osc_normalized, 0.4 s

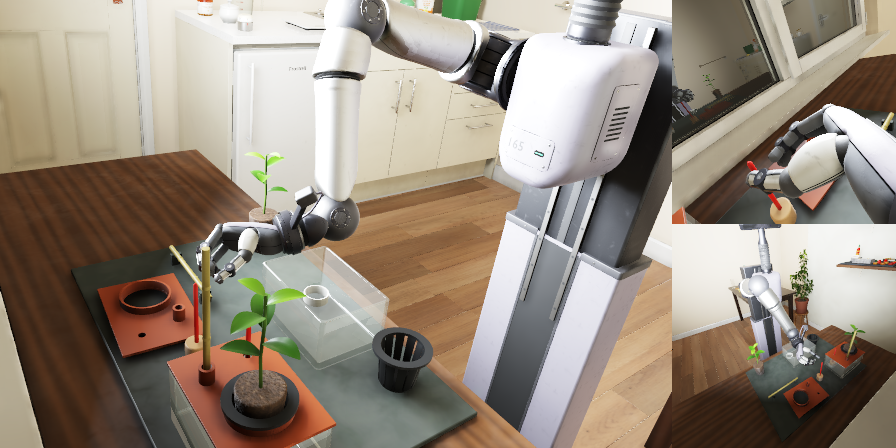R 617 -106 132, 86 37 -35, 39 -92 0, 14, tips 19 7 105, 17 32 95, 4 36 95, -8 28 82. Base. Camera 868 492 551, -54 -70 -46, -82 57 10

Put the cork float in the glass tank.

[0.029, 0.005, -0.012, 0.001, 0.001, -0.014, 0.63, 0.000, 0.000, 0.000, 0.000, 0.000, 0.000, 0.000, 0.000, 0.000, 0.003, -0.015, -0.037, 0.000, 0.000, 0.000]
